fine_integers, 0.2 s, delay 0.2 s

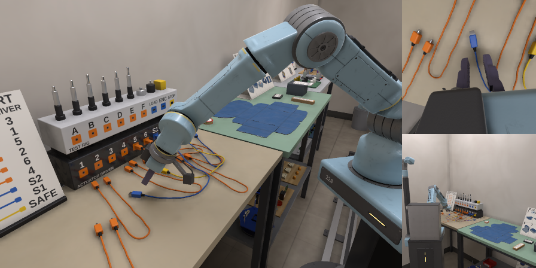R 744 -68 931, 46 -19 -87, -38 -93 0, 24. Base. Camera 733 525 1325, -20 -89 -41, -98 22 1
74359,-6834,93108,28856,-5616,7742,2381,0,0,0

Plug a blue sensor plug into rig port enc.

75245,-7266,91440,28901,-5479,7811,2381,4,7,4
